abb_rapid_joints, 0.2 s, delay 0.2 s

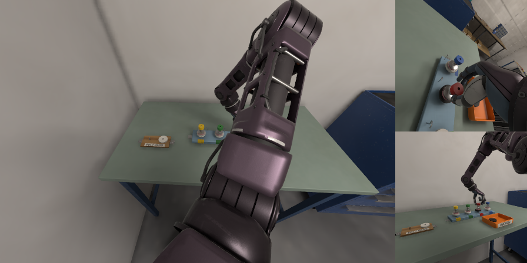R joints -2 125 -58 102 112 -69 159, 127 -557 935, 0 0 -100, -100 -8 0, 32, tips 12 17 104, 20 61 105, 5 61 105, -9 34 55, -19 34 49. Torso joints 647. Base. Head -61 46. Camera 89 -74 1370, 34 -61 -72, -88 -48 0
MoveAbsJ [-1.7,124.8,-57.7,102.0,112.4,-68.9,158.8], vmax, fine, tool0;
g_MoveTo 31.9;
Set_thumb [11.7,16.7,104.0];
Set_index [19.9,61.2,105.2];
Set_middle [5.4,61.1,105.1];
Set_ring [-8.5,34.1,55.2];
Set_little [-18.5,33.9,49.0];
Set_torso [647.4];
Set_base [0.0,0.0,0.0];
Set_head [-61.2,46.0];

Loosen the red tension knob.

MoveAbsJ [-15.1,122.2,-58.6,82.2,149.5,-76.0,166.4], vmax, fine, tool0;
g_MoveTo 31.0;
Set_thumb [12.7,17.7,105.0];
Set_index [20.2,61.8,105.3];
Set_middle [5.2,60.8,105.2];
Set_ring [-8.6,34.1,55.4];
Set_little [-18.4,33.9,49.0];
